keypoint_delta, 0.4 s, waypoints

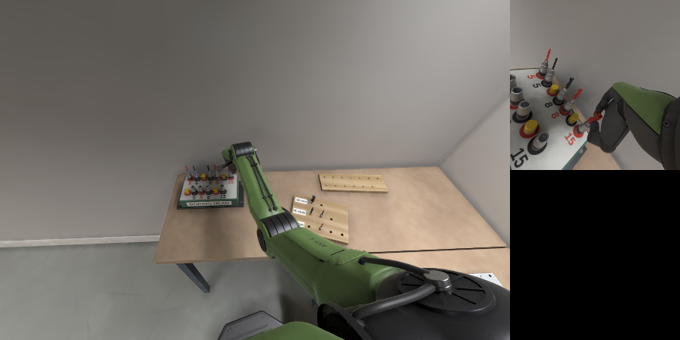R -104 635 567, -1 100 7, -46 -7 89, 2, tips 17 34 106, 19 57 108, 6 45 63, -10 43 56. Base. Head -17 49. Camera 755, 0 75 66, 100 0 0

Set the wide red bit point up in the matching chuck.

R500501500502501496498501504t500497500i500502500m500500500r500500501 B500500500 E501500
